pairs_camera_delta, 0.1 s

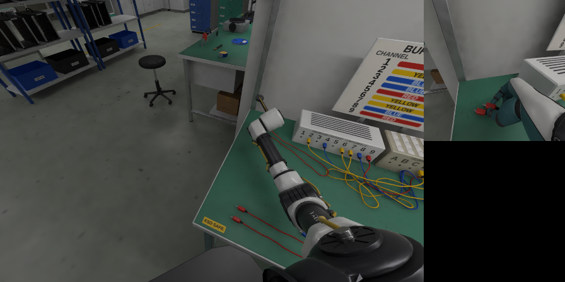R 258 -92 869, -26 23 94, 85 -41 34, 2, tips 16 35 124, 16 59 124, 7 45 63, -11 43 56, -22 42 51. Base. Head -25 44. Camera 1435, 2 -69 -73

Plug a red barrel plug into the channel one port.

position x=-9 y=+16 z=-55 rotation rx=-1.6 ry=+3.1 rz=+3.3 grip=-2 thumb thumb_x=+2 thumb_y=+16 thumb_z=-6 index index_x=+3 index_y=-16 index_z=-6 middle middle_x=+0 middle_y=+0 middle_z=+0 ring ring_x=+0 ring_y=+0 ring_z=+0 little little_x=+1 little_y=+0 little_z=+0 | base forward=+0 left=+0 turn_left=+0.0 | head pan=+0.1 tilt=+0.0
